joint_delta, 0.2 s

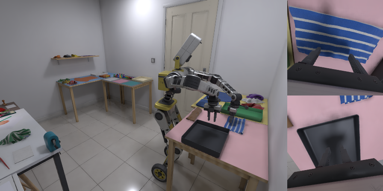R joints 110 46 -126 121 -94 64 -9, 385 -188 887, 9 -1 -100, 99 -15 9, 30. L joints 80 13 -104 62 89 -72 42, 527 71 800, 0 0 -100, -15 -99 0, 90. Torso joints 399. Base. Camera 428 -1255 1429, -49 80 -34, 86 51 -2

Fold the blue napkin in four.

L497529510486505498456482 B500500500
